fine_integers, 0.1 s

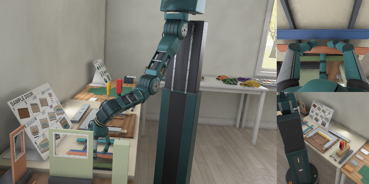R 535 -129 835, 0 0 -100, 3 100 0, 37, tips 0 -27 151, 20 12 152, -26 15 153. Base. Camera 1293 516 1379, -84 -50 -24, -52 85 7
53470,-12938,83528,445,31374,-25,3653,0,-2680,15143,2025,1169,15194,-2556,1476,15298,0,0,0

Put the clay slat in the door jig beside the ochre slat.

50552,-13918,84819,1950,31318,-28,2155,0,-2528,15088,1686,1004,15055,-1850,1130,15058,2,0,0
